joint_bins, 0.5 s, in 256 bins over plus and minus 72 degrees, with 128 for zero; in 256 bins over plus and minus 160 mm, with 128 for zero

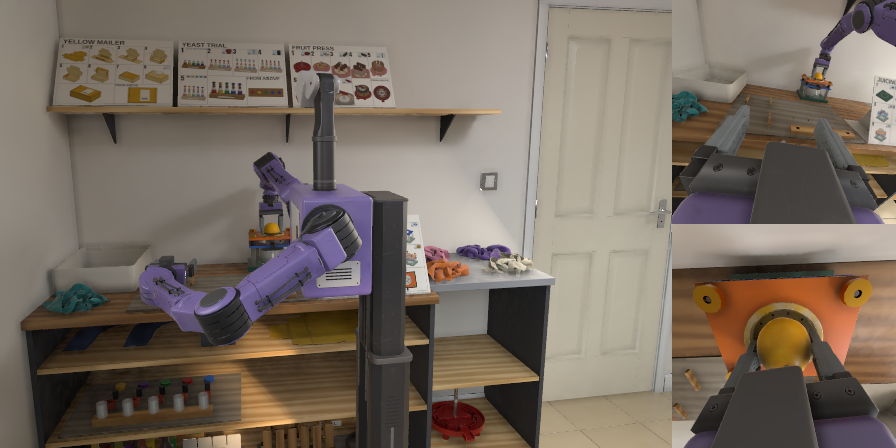R joints 139 55 -82 54 61 -85 10, 145 -825 1011, 0 -1 -100, -99 -14 0, 69. L joints 62 28 101 95 -14 -36 -83, 458 -138 1053, -9 -100 0, -100 9 0, 94. Torso joints 779. Base. Camera 266 1318 1417, -18 -97 -17, -98 19 0

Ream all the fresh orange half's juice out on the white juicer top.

140 129 130 128 112 132 25 167 128 128 128 128 128 128 128 255 128 128 128 128
